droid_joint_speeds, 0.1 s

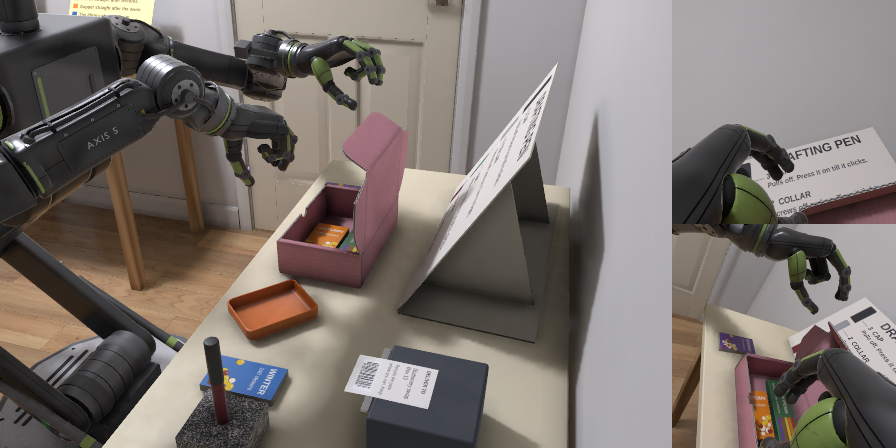R joints 88 48 -73 107 97 -56 1, 479 -69 165, 4 23 -97, 51 83 22, 40, tips 15 19 124, 24 74 125, 6 75 125, -10 41 66, -21 39 59. L joints 60 43 -51 120 7 -54 80, 583 98 244, 72 -43 -54, -64 -10 -76, 40, tips 15 -20 124, 24 -75 126, 7 -74 125, -10 -40 65, -22 -39 58. Torso joints 255. Base. Camera 858 -855 561, -28 82 -49, 95 31 -2

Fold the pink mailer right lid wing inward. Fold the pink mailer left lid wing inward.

[0.25, 0.38, -0.21, 0.29, -0.05, 0.27, 0.73, 0.58, 0.000, 0.000, 0.000, 0.000, 0.000, 0.000, 0.000, 0.000, 0.000, 0.000, 0.000, 0.000, 0.000, 0.000, 0.000, -0.01, 0.03, 0.23, -0.24, 0.73, -0.14, -0.08, 0.59, 0.000, 0.000, 0.000, 0.000, 0.000, 0.000, 0.000, 0.000, 0.000, 0.000, 0.000, 0.000, 0.000, 0.000, 0.000, 0.004, 0.000, 0.000, 0.00]
